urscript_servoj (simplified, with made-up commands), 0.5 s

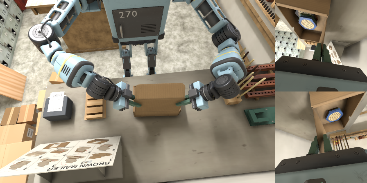R joints 98 31 -98 81 -57 46 -51, 547 -38 177, 6 70 -71, -100 9 0, 16. L joints 75 31 -54 68 102 -83 112, 562 146 174, -7 -70 -71, 100 -10 0, 6. Torso joints 504. Base. Camera 838 -39 840, -47 0 -89, 8 100 -4
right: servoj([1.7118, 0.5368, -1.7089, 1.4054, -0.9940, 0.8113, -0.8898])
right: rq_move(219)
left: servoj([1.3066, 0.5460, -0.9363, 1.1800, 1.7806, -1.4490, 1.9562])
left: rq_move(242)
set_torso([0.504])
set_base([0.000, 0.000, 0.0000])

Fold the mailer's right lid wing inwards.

right: servoj([1.7096, 0.5373, -1.7065, 1.4070, -0.9937, 0.8097, -0.8923])
right: rq_move(254)
left: servoj([1.3073, 0.5446, -0.9367, 1.1780, 1.7797, -1.4467, 1.9581])
left: rq_move(254)
set_base([0.000, 0.000, 0.0001])
